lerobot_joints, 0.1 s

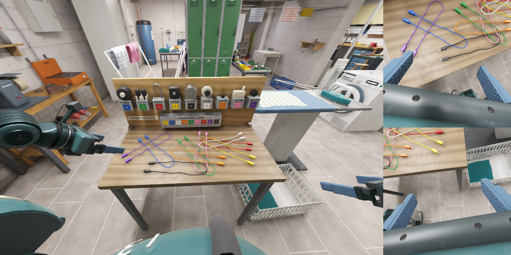R joints 43 114 -55 136 89 -33 12, 367 -360 258, 59 23 -77, 34 -94 -2, 110. L joints 43 115 -53 136 89 -32 12, 371 361 268, 61 -22 -76, -34 -94 0, 110. Torso joints 449. Base. Head 11 38. Camera 111 16 590, 77 15 -61, 19 -98 0
{"right_j1.pos": 43.1, "right_j2.pos": 113.6, "right_j3.pos": -54.7, "right_j4.pos": 136.1, "right_j5.pos": 88.7, "right_j6.pos": -32.9, "right_j7.pos": 12.0, "right_grip.pos": 100, "left_j1.pos": 42.8, "left_j2.pos": 114.6, "left_j3.pos": -53.3, "left_j4.pos": 136.2, "left_j5.pos": 89.3, "left_j6.pos": -32.0, "left_j7.pos": 12.1, "left_grip.pos": 100, "t1.pos": 449.0, "forward.pos": 0.0, "left.pos": 0.0, "turn_left.pos": 0.0, "pan.pos": 10.9, "tilt.pos": 38.1}

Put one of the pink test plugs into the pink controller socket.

{"right_j1.pos": 43.1, "right_j2.pos": 113.4, "right_j3.pos": -54.6, "right_j4.pos": 135.9, "right_j5.pos": 88.7, "right_j6.pos": -33.0, "right_j7.pos": 11.9, "right_grip.pos": 100, "left_j1.pos": 42.7, "left_j2.pos": 114.4, "left_j3.pos": -53.1, "left_j4.pos": 136.1, "left_j5.pos": 89.2, "left_j6.pos": -32.2, "left_j7.pos": 12.2, "left_grip.pos": 100, "t1.pos": 449.0, "forward.pos": 45.8, "left.pos": -2.2, "turn_left.pos": 2.8, "pan.pos": 10.9, "tilt.pos": 38.1}
